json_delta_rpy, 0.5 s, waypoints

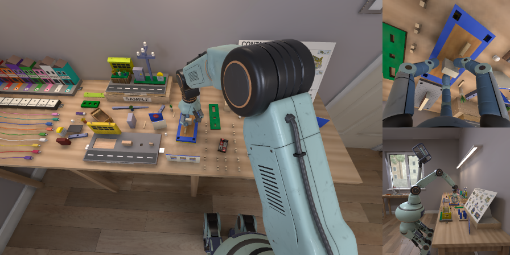R 492 240 812, -1 0 -100, 7 100 0, 33, tips 0 -25 146, 21 13 146, -21 13 146. Base. Camera 45 213 1448, 54 2 -84, 4 -100 0

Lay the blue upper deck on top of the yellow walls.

{"arm": {"position": {"x": 0.0, "y": 0.0, "z": 0.2}, "grip": 0.17, "thumb": {"thumb_x": 0.0, "thumb_y": 5.6, "thumb_z": 0.0}, "index": {"index_x": -4.5, "index_y": -2.6, "index_z": 0.0}, "middle": {"middle_x": 4.5, "middle_y": -2.6, "middle_z": 0.0}}, "base": {"forward": 0.1, "left": -0.1, "turn_left": 0.0}}
